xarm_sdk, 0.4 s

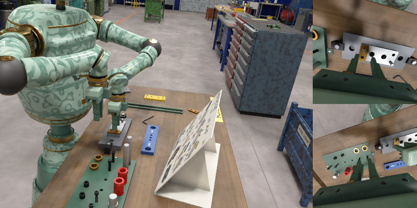R 332 -203 205, 1 0 -100, -19 98 0, 19. L 314 -27 78, 0 0 -100, -23 97 0, 35. Base. Camera 786 -957 663, -28 87 -42, 94 34 9
right.set_servo_cartesian([332.4, -203.4, 205.3, -179.8, 0.5, -169.1])
right.set_gripper_position(143)
left.set_servo_cartesian([314.3, -27.5, 77.5, -179.9, 0.2, -166.6])
left.set_gripper_position(271)
base.move(0.0, 0.0, 0.0)

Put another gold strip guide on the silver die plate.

right.set_servo_cartesian([332.3, -203.0, 205.4, -179.8, 0.5, -169.1])
left.set_servo_cartesian([359.7, 59.7, 82.1, -180.0, 0.5, -172.4])
left.set_gripper_position(294)
